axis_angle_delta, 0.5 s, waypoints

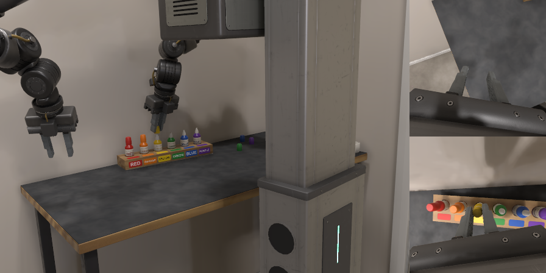R 604 -141 117, 38 2 -93, 6 -100 0, 18. L 450 274 148, 29 -24 -93, -63 -78 0, 38. Base. Camera -593 719 425, 72 -65 -23, -68 -74 -4

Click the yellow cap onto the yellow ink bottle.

right position: 0.0 0.0 -1.2; gripper: 0.0
left rotation: 0.00 -0.03 1.00 0.4
base: 0.0 0.0 0.0
